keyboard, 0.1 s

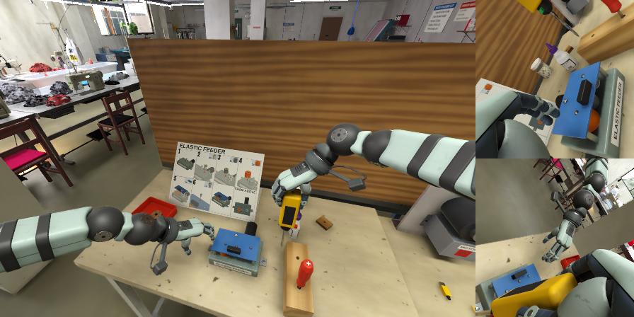R 132 371 339, 0 100 2, -100 0 -8, 32, tips 25 13 104, 12 59 105, 2 57 105, -10 54 101. L -113 535 327, 15 99 9, -82 17 -55, 65, tips 13 -1 105, 20 -78 106, 5 -79 105, -8 -34 55. Base. Camera 673, 0 56 83, 100 0 0

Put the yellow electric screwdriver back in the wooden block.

R> d13 f7 s5 e1 x15 thumb -1 0 0 index 0 -1 -1
